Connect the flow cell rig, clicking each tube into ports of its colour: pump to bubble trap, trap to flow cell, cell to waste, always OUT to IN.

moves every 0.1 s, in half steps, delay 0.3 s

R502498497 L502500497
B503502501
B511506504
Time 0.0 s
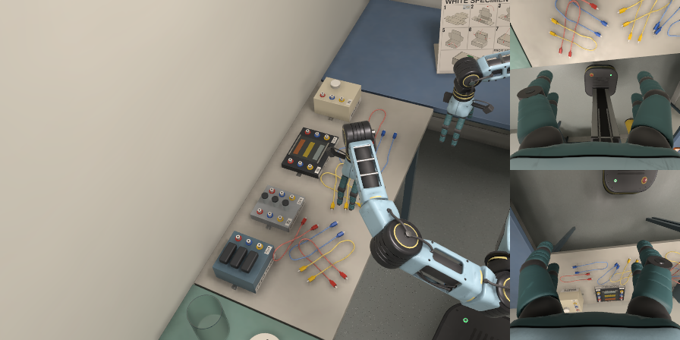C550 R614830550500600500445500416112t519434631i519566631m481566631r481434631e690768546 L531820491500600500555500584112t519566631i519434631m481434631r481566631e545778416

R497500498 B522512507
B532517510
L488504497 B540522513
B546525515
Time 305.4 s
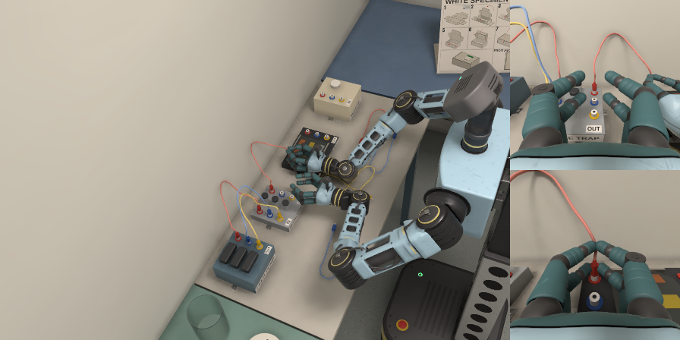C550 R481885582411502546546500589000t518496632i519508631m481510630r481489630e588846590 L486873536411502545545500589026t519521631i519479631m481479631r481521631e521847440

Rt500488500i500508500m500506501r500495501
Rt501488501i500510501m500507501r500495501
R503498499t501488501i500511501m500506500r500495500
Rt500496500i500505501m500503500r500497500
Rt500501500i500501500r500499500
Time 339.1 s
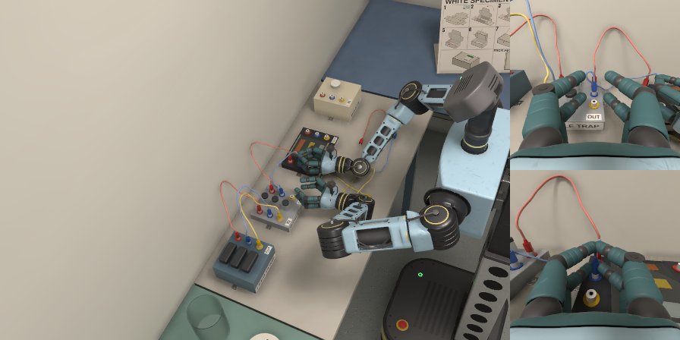C550 R490886577405501532532500595000t519496629i519506630m481511631r481490631e594844598 L489877535411502545545500589025t519521631i519479631m481479631r481521631e514829454

Rm500505500
Ri500503500m500502500r500498500
R504498498 L501498498
R519492493i500499500m500499500r500501500 L501494484503508495500
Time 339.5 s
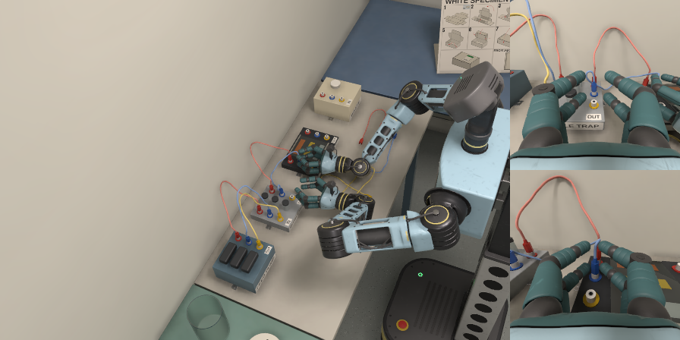C550 R490886577405501532532500595013t519485631i519514631m481515631r481484631e594843598 L489876535411502545545500589025t519521631i519479631m481479631r481521631e514830454

R539484487497500498500 L499488464509516489500
R557476489481496488500 L499484450514524483500e489466405
R565472491460492474500 L498482444517528477500e498470385
R565470499443488466500 L498482447517528477500e508478379
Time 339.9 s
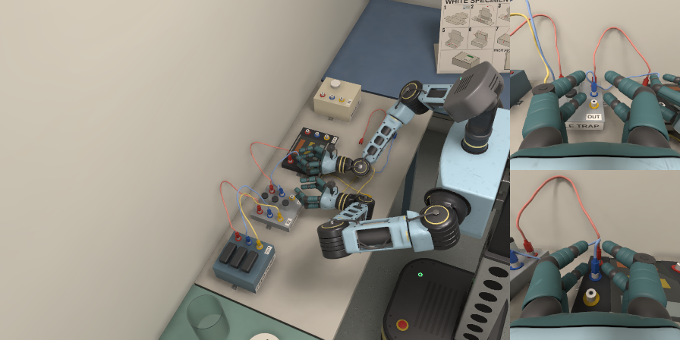C550 R491886577405501532532500595018t519483631i519517631m481517631r481482631e594843598 L489876534411502546546499589025t519521631i519479631m481479631r481521631e513829453

R560472503433486464500t500496500i500504500m500504500r500496500 L500484452517526477500e518484383
R555476507427490465500 L499486457515524481500e526490393
R554478508424494466500 L500486460514522483500e532494402
R553480506422500469500 L499488461513520487500e531492418
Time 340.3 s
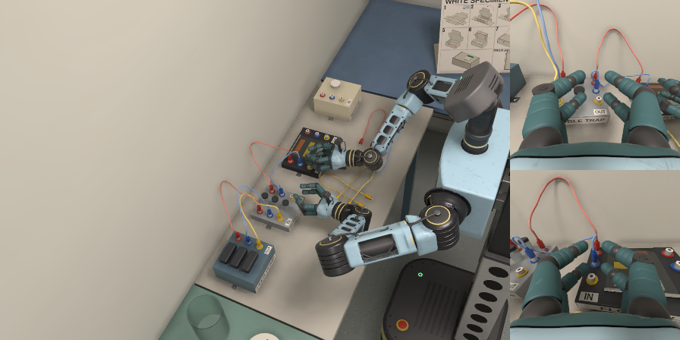C550 R501882576406518527530514594018t519483631i519517631m481517631r481483631e603838607 L489874526420508559558486580025t519521631i519479631m481479631r481521631e512824436

R553482503421508471500 L498488463511518490500e530490431
R552486497422516474500 L499490464510518495500e529490440
R549492491423524472500 L501490465508518498500e529492447
R545496481426530472500 L501490465508516503500e529496450
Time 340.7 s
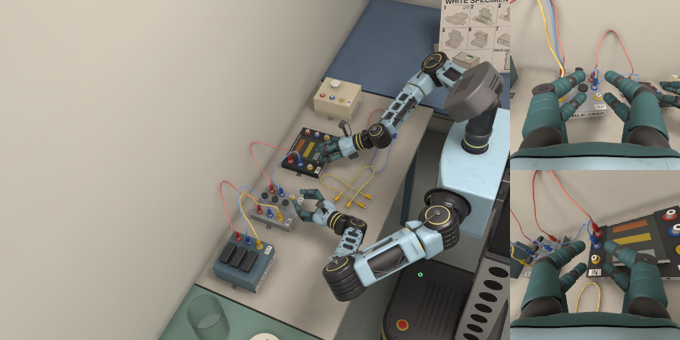C550 R510880577411545510532546583025t519480631i519521631m481521631r481479631e615828616 L489872519429511570565473570025t519521631i519479631m481479631r481521631e517823419

R542498472431536470500 L503490466505516508500e530496453
R536500462438540467500 L504490464504518512500
R533502452443546463500 L502490463503518518500
R529504443454550457500 L504490460502518523500
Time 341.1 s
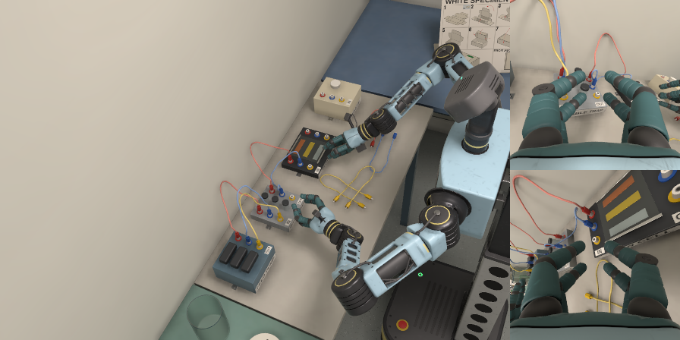C550 R518878575420559497550570551025t519479631i519521631m481521631r481479631e623823618 L489870513437508577572468562025t519521631i519479631m481479631r481521631e522821409

R526504436466554452500 L504490460499520528500
R521502430483556449500 L505490458498520532500e527496469
R517500425497558448500 L506490457496520536500e526500474
R514498419512558448500 L507492455495520537500
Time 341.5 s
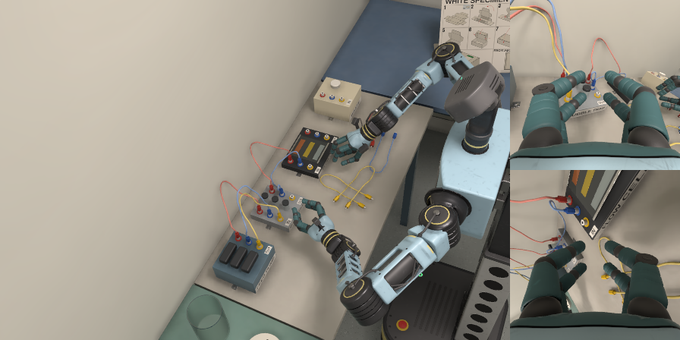C550 R524879568432573493572569510025t519479631i519521631m481521631r481479631e620823618 L489868507445501583580474554025t519521631i519479631m481479631r481521631e527820402

R513498413522558447500 L505490451495520535500
R513498409516558449500 L506492449493516526500
R513504406502556449500 L506490447493512519500
R513516416481546455500 L504488448491506506500
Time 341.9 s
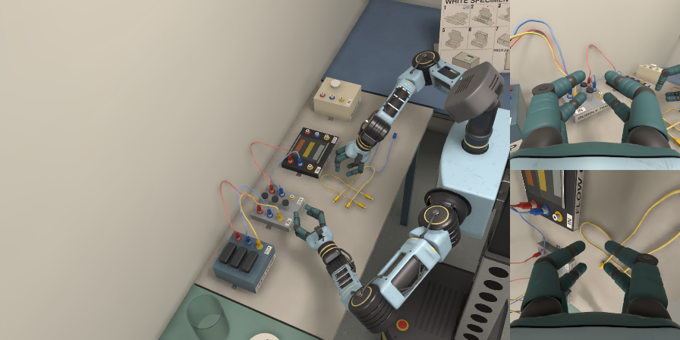C550 R528880556456590507587544479025t519479631i519521631m481521631r481479631e600824611 L490866500455493589589491544025t519521631i519479631m481479631r481521631e532819397

R510530433465534459500 L504488453490500494500
R507534459466520471500 L504490464491496487500
R505532482 L503490476492494490500
R503520492 L501494487494494494500
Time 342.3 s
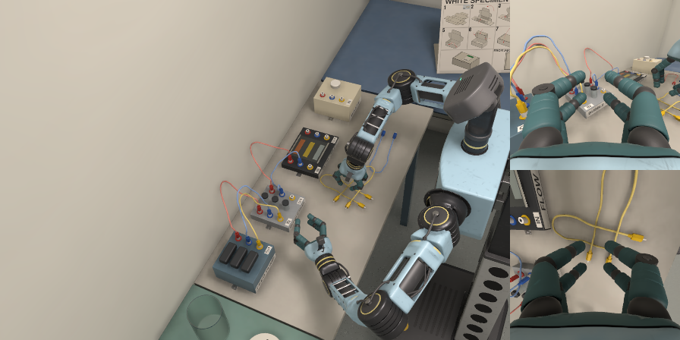C550 R530882541489598519586518452025t519479631i519521631m481521631r481479631e580827594 L491865491463492593593504537025t519521631i519479631m481479631r481521631e537817391

hold
hold
hold
R502500504
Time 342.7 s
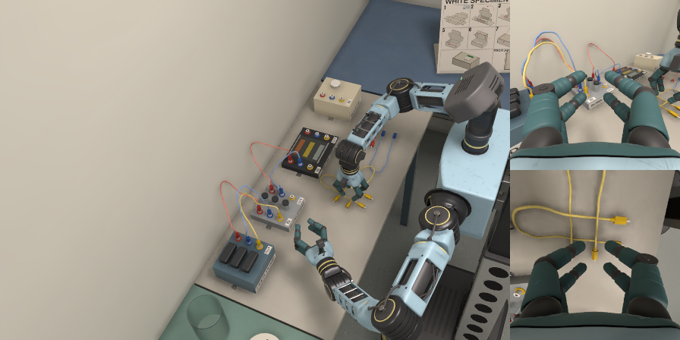C550 R531887535503600504582500443025t519479631i519521631m481521631r481479631e579832591 L491864486460499592592500540025t519521631i519479631m481479631r481521631e544815387

hold
hold
hold
R503500502
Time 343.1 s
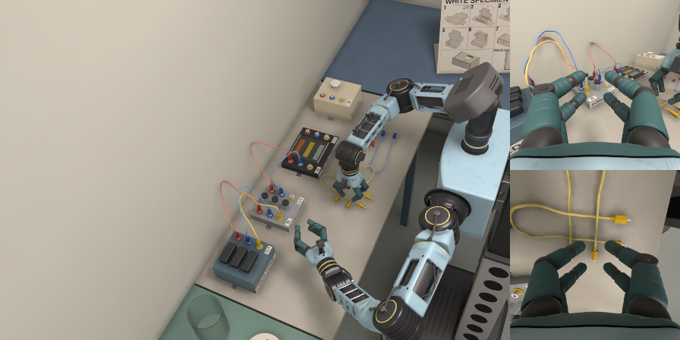C550 R531887535503600504582500443025t519479631i519521631m481521631r481479631e580832591 L491864486460500591591500540025t519521631i519479631m481479631r481521631e544814387

L503498502
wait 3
R502512501500502500500t500503500i500497500m500497500r500503500 L502498501
R502526501500506500500t500502499i500496499m500496499r500503499
R503540499500508500500t500506498i500490497m500490497r500510497
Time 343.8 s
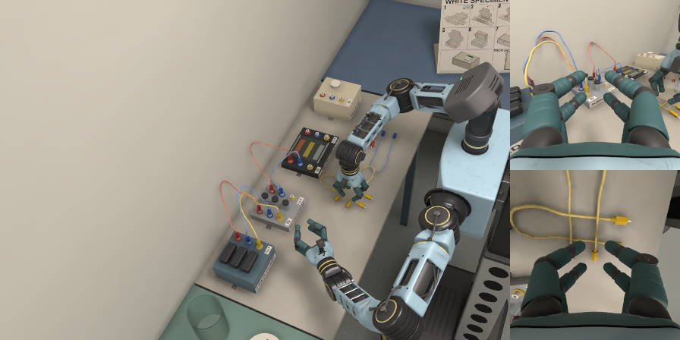C550 R531888535503600504582500443025t519479631i519521631m481521631r481479631e580832591 L491864486460500591591500540025t519521631i519479631m481479631r481521631e544814387

R503546499500508500500t500501500i500498500m500498500r500502500e503514495
R504544500t500505499i500493498m500493498r500507498e503514495
R503538502t500499501i500500501m500500501r500500501e502510497
R503528502499502502500t500504499i500492498m500492498r500507498
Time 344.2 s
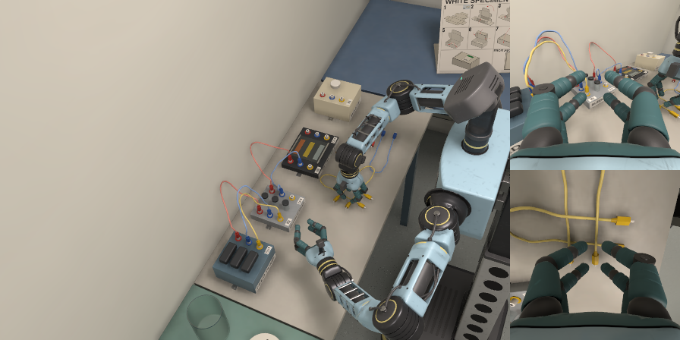C550 R531892535503600504580500441015t519484630i519515630m481515629r481485629e580834590 L491864486460500591591500540025t519521631i519479631m481479631r481521631e544814387

R503520502t500498501i500504502m500504502r500496502
Rt500498501m500505502
Rm500507502r500495502
Rm500507502r500495502
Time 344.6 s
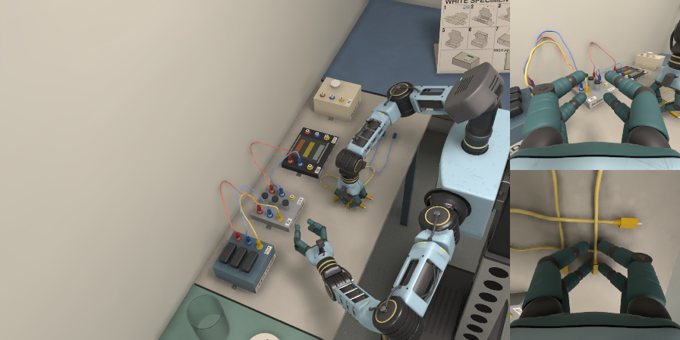C550 R531898535503600504579500439009t519486630i519511629m481511629r481487629e581836590 L491864486460500591591500540025t519521631i519479631m481479631r481521631e544814387

Rt500504500i500495500m500504501r500496501
Ri500495500m500503501r500497501
Rt500505500i500495500
Rt500504500i500495500
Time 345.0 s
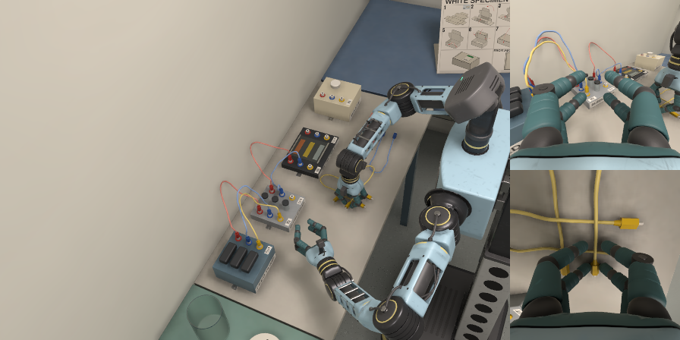C550 R531899536503600504579500439017t519483631i519516631m481514630r481486630e581836590 L491864486460500591591500540025t519521631i519479631m481479631r481521631e544814387

Rt500504500i500495500
Rt500504500i500495500
Rt500504500i500494500
Rt500505500
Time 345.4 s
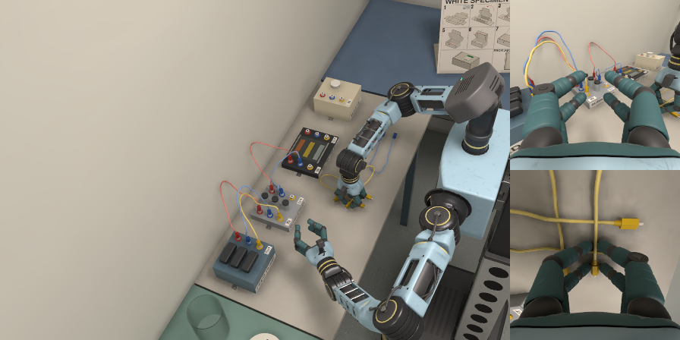C550 R531899536503600503579500439005t519489631i519510631m481514630r481486630e581836590 L491864486460500591591500540025t519521631i519479631m481479631r481521631e544815387

Rt500502499i500497499m500501501r500499501
Rt500507497i500489495m500492498r500508498
Rt500512494i500482490m500485494r500515494
Rt500515493i500478488m500481492r500519492
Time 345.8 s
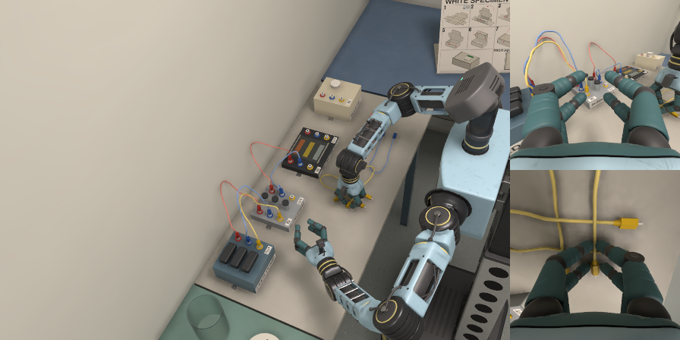C550 R531899535503600504579500439002t519491632i519508632m481516631r481484631e581836590 L491864486460500591591500540025t519521631i519479631m481479631r481521631e544815387

Rr500516493
R502504501
hold
hold
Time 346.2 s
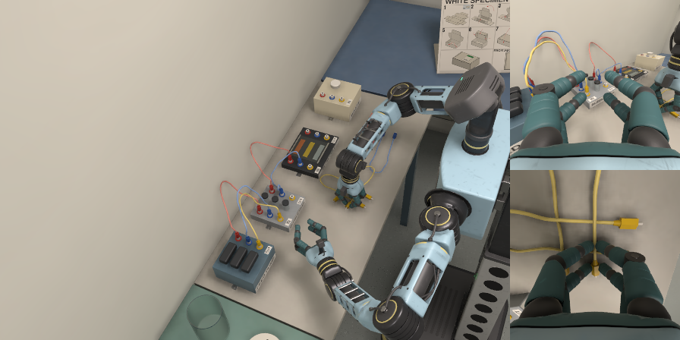C550 R531899535503600504579500439001t519491631i519508632m481512630r481488630e581836590 L491864486460500591591500540025t519521631i519479631m481479631r481521631e544815387

R502492501 Lt500512500i500488500m500489500r500511500
R502474501
R502440501504494505500
R499410502507488512500
R486406503516476527500 Lm500498500r500502500
R469422508525464539500
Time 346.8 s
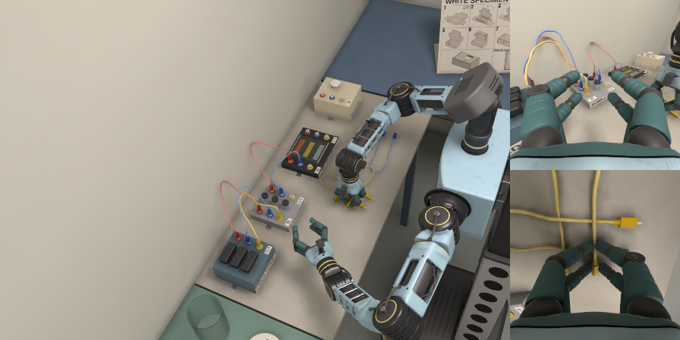C550 R531897536503600504579500439001t519491631i519508632m481512630r481488630e581836590 L490864486460500591591500540045t519531631i519470631m481471631r481529631e544815387

R449458513533456549500
R434486517538454555500 L503500502
R429506521540452556500 L509502508
R433510526537450557500 L516504515
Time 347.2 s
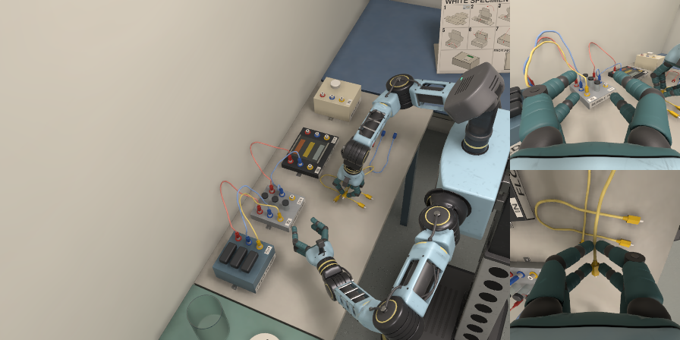C550 R527882537485598513586519453001t519491631i519508632m481512630r481488630e579829592 L491864486460500591591500540049t519533631i519468631m481468631r481532631e544815387

R451496535531446555500 L527506524
R475478543523440553500 L534508531
R499460547517436548500 L538508536500498500500
R516450546513432546500 L542508539500496500500
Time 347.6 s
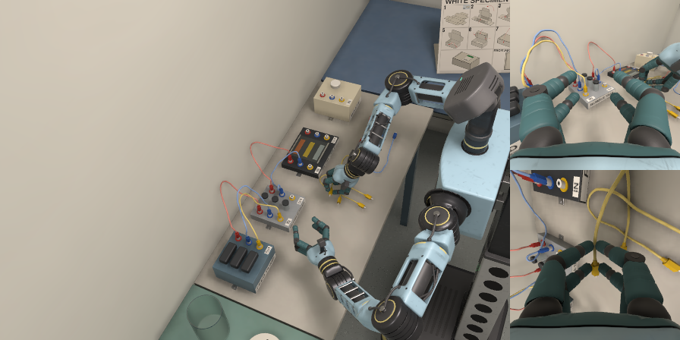C550 R514882541450583525583554485001t519491631i519508632m481512630r481488630e578825593 L492865487460500591591500540049t519533631i519467631m481468631r481532631e544815387

R526442541511430542500 L542510539500494500500
R533440538510428540500 L542510539498494499500
R533440533511430538500 L539512539498494499500
R534442531514430537500 L539510539500494500500
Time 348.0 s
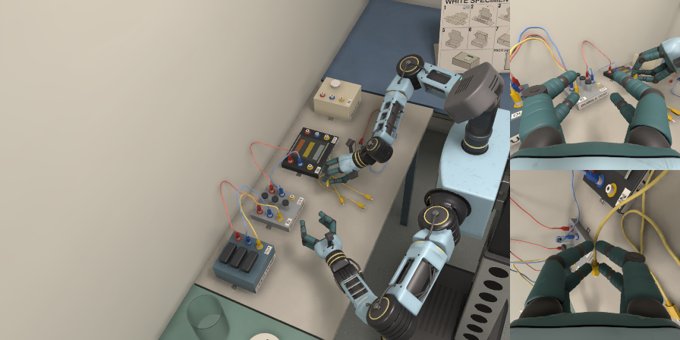C550 R513875548423563508563575519001t519491631i519508632m481512630r481488630e590820605 L498866493458500591591500542049t519533631i519467631m481468631r481532631e541816389

R534444529519432538500 L537510538500494500500
R535444527524432537500 L536510537500494500500
R534444524528432537500 L534510536500494500500
R533444523533432538500 L532512535500494500500
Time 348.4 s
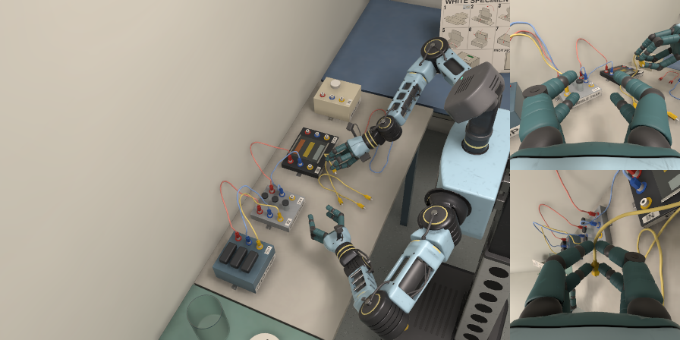C550 R518865553414545478532583545001t519491631i519508632m481512630r481488630e611815617 L504868500455500589589500545049t519533631i519467631m481468631r481532631e537819392

R531446522538436536500 L531510534500494500500
R532446520541438536500 L531510534498494499500
R533446519544440535500 L530510535498494499500
R534444517548442536500 L531512537500494500500
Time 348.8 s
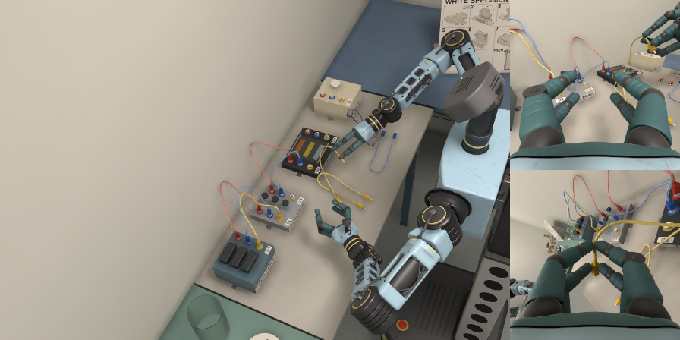C550 R523856555418534454497578562001t519491631i519508632m481512630r481488630e628811620 L509870505452500588588500548049t519533631i519467631m481468631r481532631e532823397

R539440518553446536500 L532512539500494500500
R540438519555452537500 L532512542500494500500
R545436519558464539500 L532512542500494500500
R546436517558474539500 L532512542
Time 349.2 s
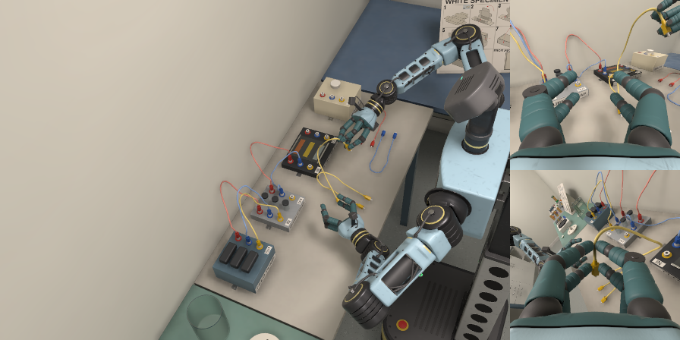C550 R530846558433533434454552572001t519491631i519508632m481512630r481488630e635807620 L514872512448500586586500552049t519533631i519467631m481468631r481532631e528828403

R539446513547488535500 L528510534500496500500
R528458508532498525500 L520506525
R516458505516502515500 L511504512
R506450502
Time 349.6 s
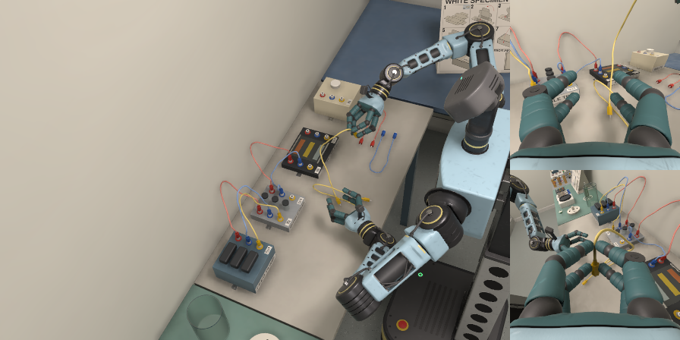C550 R537836561439542433432514571001t519491631i519508632m481512630r481488630e643805619 L519874520446500584584500554049t519533631i519467631m481468631r481532631e524834412

R503442499
R501436498
R501438498
R501440498
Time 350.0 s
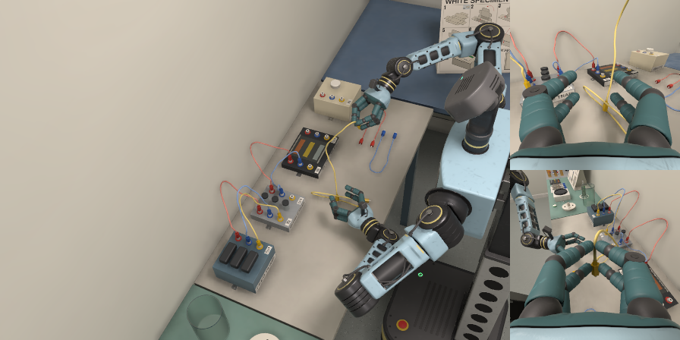C550 R540829563435543438431501572001t519491631i519508632m481512630r481488630e649806618 L521875522445500583583500555049t519533631i519467631m481468631r481532631e524837416

R501444498
R502446497
R502448497
R502452497
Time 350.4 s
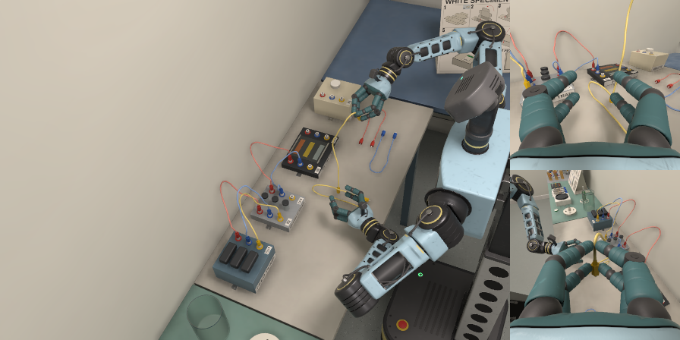C550 R540819563435543438431501573001t519491631i519508632m481512630r481488630e649804618 L521875522445500584584500555049t519533631i519467631m481468631r481532631e524837416

R501454498
R501456498
R501458498
R501460498
